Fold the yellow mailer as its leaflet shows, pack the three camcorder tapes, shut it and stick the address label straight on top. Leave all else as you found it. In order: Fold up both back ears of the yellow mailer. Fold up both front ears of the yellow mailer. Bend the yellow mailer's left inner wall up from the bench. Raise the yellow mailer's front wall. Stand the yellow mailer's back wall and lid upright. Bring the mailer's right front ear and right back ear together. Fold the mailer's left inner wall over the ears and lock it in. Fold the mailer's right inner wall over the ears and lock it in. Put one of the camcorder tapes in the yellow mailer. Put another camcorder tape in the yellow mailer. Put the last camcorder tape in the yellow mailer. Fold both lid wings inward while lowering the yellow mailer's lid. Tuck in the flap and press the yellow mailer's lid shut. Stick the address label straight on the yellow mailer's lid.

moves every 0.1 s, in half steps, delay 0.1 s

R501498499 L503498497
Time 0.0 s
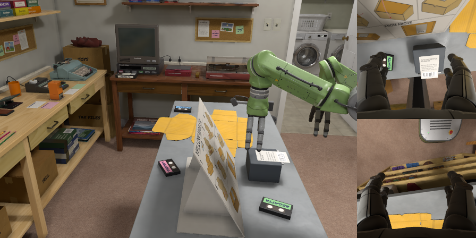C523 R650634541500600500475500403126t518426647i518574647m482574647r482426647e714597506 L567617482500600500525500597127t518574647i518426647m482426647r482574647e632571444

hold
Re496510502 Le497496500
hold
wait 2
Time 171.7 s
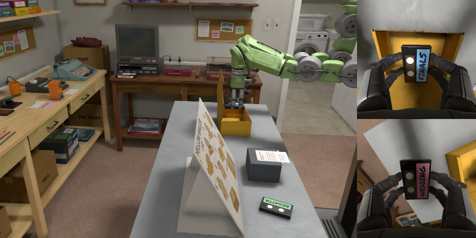C523 R590629652500600500455500411052t518466646i518534646m482534646r482466646e663587637 L572630597500600500497500400053t519533646i518465646m482465646r482534646e639576560

hold
hold
R503500497
hold
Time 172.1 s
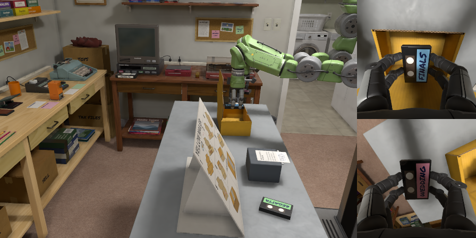C523 R589629652500600500455500411052t518466646i518534646m482534646r482466646e663587637 L571631597500600500497500400053t519533646i518465646m482465646r482534646e639576560

R504498498
hold
hold
R501498499 L500514497
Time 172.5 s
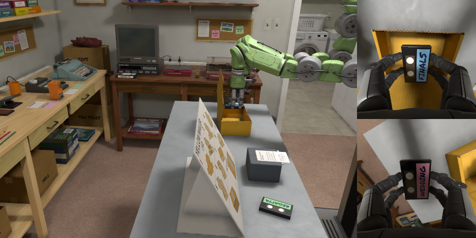C523 R590629652500600500455500411052t518466646i518534646m482534646r482466646e663587637 L571630597500600500497500400053t519533646i518465646m482465646r482534646e639576560

L497532495
Re496498502 L497550495e493528499
L498560496
L500566497
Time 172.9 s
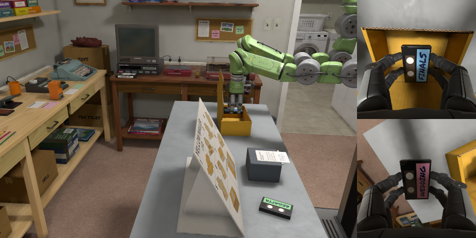C523 R590630652500600500455500411052t518466646i518534646m482534646r482466646e663587637 L570641597500600499497499400053t519533646i518465646m482465646r482534646e639581560

L501560499
L504552498
L503542497
L501528499
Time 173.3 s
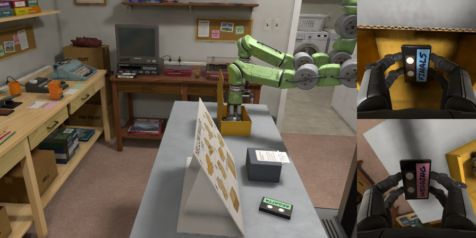C523 R590629652500600500455500411052t518466646i518534646m482534646r482466646e663587637 L570653597500600500497500400053t519533646i518465646m482465646r482534646e638585560

L501518499
hold
L504502498t500487498i500519496m500518496r500482496
L504500498t500496499i500507499m500506499r500494499
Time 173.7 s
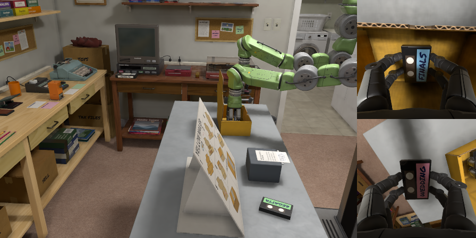C523 R589629652500600500455500411052t518466646i518534646m482534646r482466646e663587637 L570655597500600500497500400053t519533646i518465646m482465646r482534646e638586560

Lt500501500i500499500m500499500r500501500
Lt500501500m500499500r500501500
Lt500501500i500498500m500498500r500501500
Lt500502500i500498500m500498500r500502500
Lt500506500i500494500m500495500r500506500
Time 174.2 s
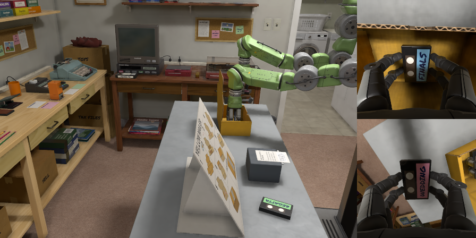C523 R590629652500600500455500411052t518466646i518534646m482534646r482466646e663587637 L570655597500600500497500400057t519536646i518463646m482463646r482536646e638586560

Lt500509500i500492500m500492500r500508500
Lt500507500i500494500m500494500
Rt501517496i499475493m499474493r499525493
Ri499475493m499474493r499525493
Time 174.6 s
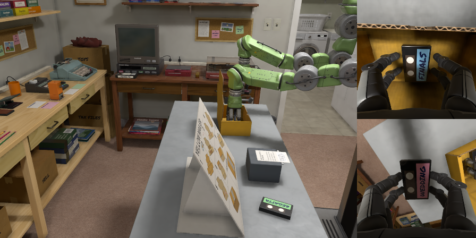C523 R590629652500600500455500411052t518466646i518534646m482534646r482466646e663587637 L570655597500600500497500400073t519544646i518456646m482456646r482544646e638586560

Ri499475492m499474492r499525493
Ri499475492m499475492r499526493
Ri499474492m499475492r499526493
Ri499475493m499475493r499526493
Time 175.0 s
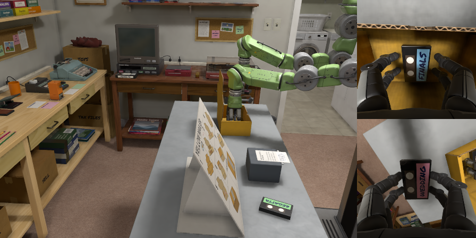C523 R590629652500600500455500411052t519466646i518534646m482534646r482466646e663587637 L570655597500600500497500400073t519544646i518456646m482456646r482544646e638586560

Ri499475493m499475493r499526493
Ri499475493m499475493r499526493
Ri499475493m499475493r499526493 L503494497
Ri499475493m499475493r499526493 L503476497
L503454497
L501428499
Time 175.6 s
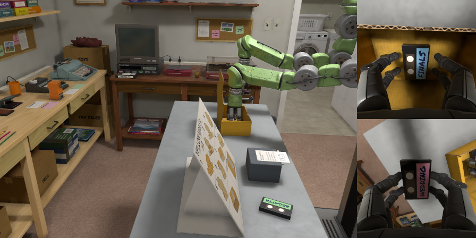C523 R589629652500600500455500411052t519466646i518534646m482534646r482466646e663587637 L570649597500600500497500400073t519544646i518456646m482456646r482544646e639585560

R503498494501498501500 L504410496500498500500t500502500i500498500m500497500r500503500
R494498473501494501500 L503402484501488499500t500505500i500495500m500494500r500506500
R484498448500488500500 L505410464501474499500r500505500
R476498422500484500500e477500472 L504440426500458500500
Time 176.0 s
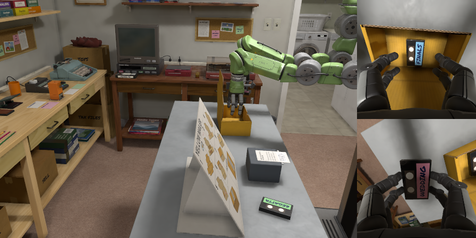C523 R588629647500600500459500409052t519466646i518534646m482534646r482466646e662587635 L570631594499600501506501400080t519548646i518452646m482452646r482548646e640578558

R471500404500480500500e473500468 L507472391499448499500
R469500397500478500500e470494462 L509492373500444497500e518512441
R467500398500478500500e467490462 L510498372500444497500e518514441
R469500400499478501500e468490461 L511502373500444497500e519510442
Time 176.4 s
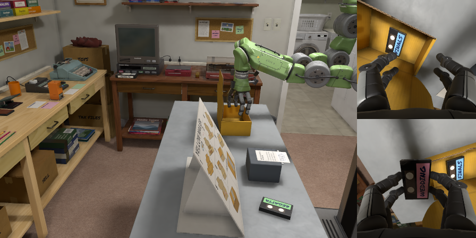C523 R581630626501600500474501404052t519466646i518534646m482534646r482466646e656586627 L572628569500600501544501410082t519549646i518451646m482450646r482549646e644580546

R469498403499478501500e467486459 L510500375499444499500e517504445
R471500404499478501500e465484458 L510500378499444499500e514504448
R469500405499478501500 L510500378499444499500
R474500418499480501500 L509498376500446500500
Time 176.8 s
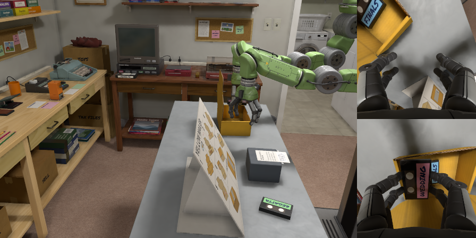C523 R572630603500600500492500400052t519466646i518534646m482534646r482466646e648582618 L573628540500600501580501440082t519549646i518451646m482450646r482549646e649581535

R481498437499486501500 L509500376500446500500
R491498465499492501500 L509500379499446499500
L510498380499446499500
L510498380497446500500
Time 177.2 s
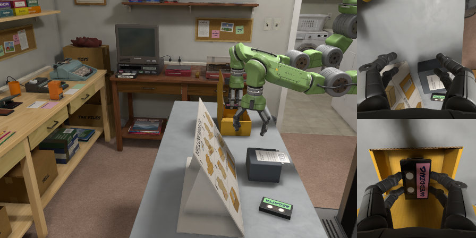C523 R570631596500600500497500400052t519466646i518534646m482534646r482466646e645580613 L574628516500600501596500472082t519549646i518451646m482450646r482549646e650580524

Re499498501 L512498382497446500500e490498454
L510498380497446500500e489494452
L509498379500446500500e486488450
L509498379500446500500e483484447
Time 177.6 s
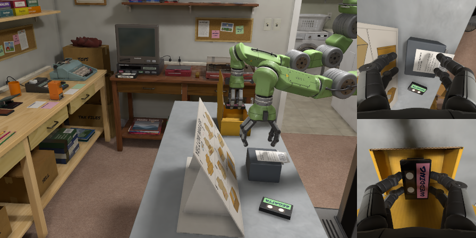C523 R570630596500600500497500400052t519466646i518534646m482534646r482466646e645579614 L576628490500600501599500512082t519549646i518451646m482450646r482549646e648578514

L509498379497444500500e483484444
Re497496500 L509498382497446500500e480482442
Re497494500 L509496382497446500500e478480437
L510496380499446501500
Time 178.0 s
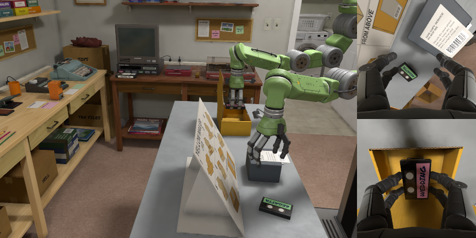C523 R570630596500600500497500400052t519466646i518534646m482534646r482466646e645579614 L577629464501600501586499551082t519549646i518451646m482450646r482549646e644573501

L509504382499446501500
L507528396497444500500
L507554417497446500500
L505570456497456500500
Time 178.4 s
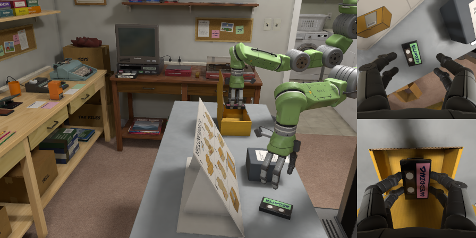C523 R570630596500600500497500400052t519466646i518534646m482534646r482466646e645579614 L579635441501600502559498581083t519549646i518451646m482450646r482549646e640568487

L502566489496466502500
L502542504497480503500
hold
hold
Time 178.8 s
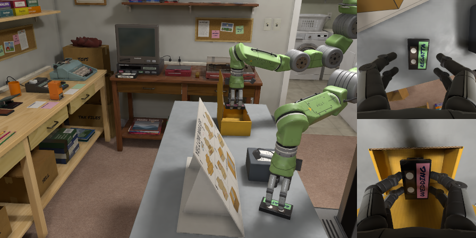C523 R570631597500600500497500400052t519466646i518534646m482534646r482466646e645579614 L579645439500600501545499590083t519549646i518451646m482450646r482549646e640571486

hold
hold
hold
L502498507
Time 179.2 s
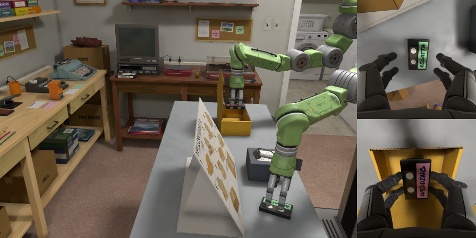C523 R570630596500600500497500400052t519466646i518534646m482534646r482466646e645579614 L578645439500600501545499589083t519549646i518451646m482450646r482549646e640572486

R504498504
L503496505
hold
hold
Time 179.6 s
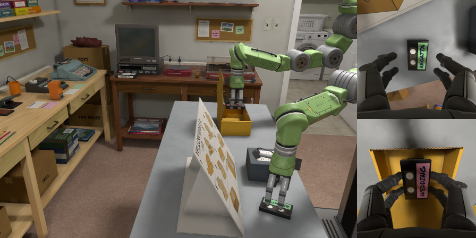C523 R570630597500600500497500400052t519466646i518534646m482534646r482466646e645579614 L578645439500600501545499589083t519549646i518451646m482450646r482549646e640572486

R501498501
R501508501
R504526501
R506548503
R504566501e500512500 Le497516500
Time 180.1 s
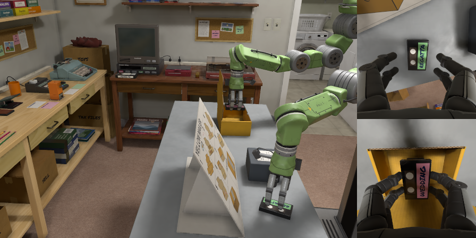C523 R570635596500600500497500400052t519466646i518534646m482534646r482466646e646582614 L578645439500600501545499589083t519549646i518451646m482450646r482549646e640572486

R504570501
R504560501
R503542503
R503526503
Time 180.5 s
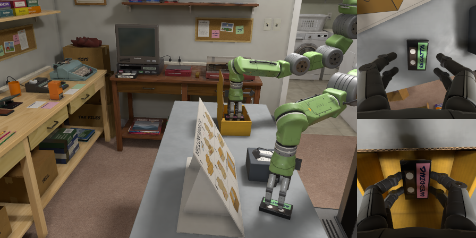C523 R571649597500600500497500400052t519466646i518534646m482534646r482466646e646585614 L578645439500600501545499589083t519549646i518451646m482450646r482549646e640574486

R503514503
R504506501
Rt500510498i500486497m500486497r500515497
Rt500501500i500499500m500499500r500502500
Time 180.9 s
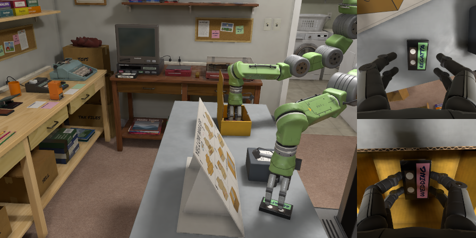C523 R571652597500600500497500400052t519466646i518534646m482534646r482466646e647586614 L578645439500600501545499589083t519549646i518451646m482450646r482549646e640574486

R501498501t500499500i500501500m500501500r500499500
Rt500498500i500501500m500501500r500498500
Rt500498500i500501500m500501500r500498500
Rt500498500i500502500m500502500r500498500
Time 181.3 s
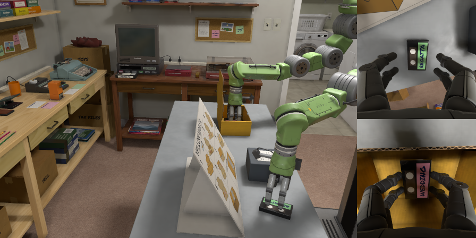C523 R570652597500600500497500400057t519463646i518536646m482536646r482463647e646586614 L578645439500600501545499589083t519549646i518451646m482450646r482549646e640574486

Rt500493500i500508500m500508500r500493500
Rr500493500
hold
hold
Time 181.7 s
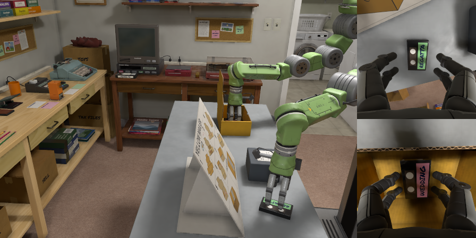C523 R570652597500600500497500400072t518456646i518544646m482544646r482456647e646586614 L578645439500600501545499589083t519549646i518451646m482450646r482549646e640574486

Rt499499500
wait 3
R504482501 L506494505499500499500
R504462501 L509492505
R503442503
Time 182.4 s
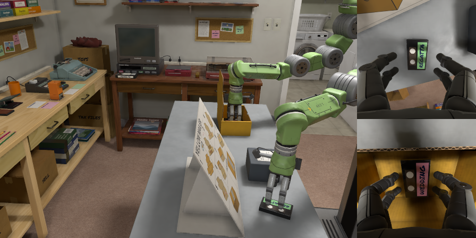C523 R571648596500600500497500400072t518456646i518544646m482544646r482456647e647585614 L579644440500600500545500589083t519549646i518451646m482450646r482549646e640574487

R503430503500502500500t500503500i500497500m500497500r500503500
R507432504497518500500t500509500i500491500m500491500r500508500
R513444504491538498500t500512500i500488500m500488500r500512500
R520458507487560496500t500512500i500488500m500488500r500512500
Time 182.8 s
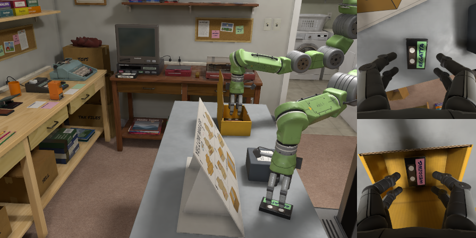C523 R572635597499600497483497401058t518463647i518537646m482537646r482462647e648579615 L579644440500600500545500589083t519549646i518451646m482450646r482549646e640574487

R526470510484574494500t500512500i500488500m500488500r500512500
R530480511481580491500t500504500i500496500m500496500r500504500
R533482511481580488500t500505499i500492499m500492499r500508498
R535484512481580485500t500502500i500499500m500499500r500502500
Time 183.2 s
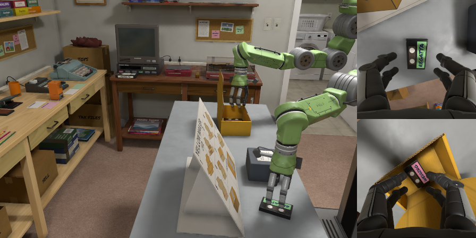C523 R577630598500599484432488427039t518473646i518528646m482528646r482472646e654577620 L579644440501600500545500589083t519549646i518451646m482450646r482549646e640574487

R536486511482580484500t500504500i500496500m500496500r500505500
R535486512482580481500t500503500i500496500m500496500r500504500
R533486511482576478500t500510497i500485496m500485496r500515496e528496520
R529488510483566480500t501500500i500500501m500500501r500501500
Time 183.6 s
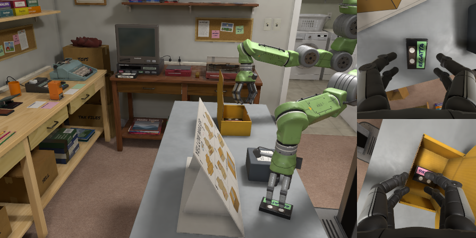C523 R585626600499595470401494485021t518481645i518518645m482518645r482482645e662576624 L579644440501600500545500589083t519549646i518451646m482450646r482549646e640574487

R523492507488550484500t500505499i500493498m500493498r500507498
R514494505492528491500t500496502i500506502m500506502r500494502
R506498503
hold
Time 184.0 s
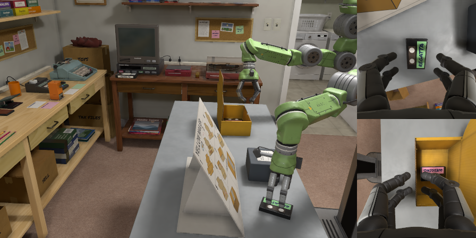C523 R587625600499594466400500503026t518479646i518521646m482521646r482480646e665575626 L579644440500600500545500589083t519549646i518451646m482450646r482549646e640574487

hold
L503516503499500501500t500498500i500502500m500502500r500498500
L504534504t500496500i500504500m500504500r500497500
L504542504t500496500i500505500m500505500r500495500
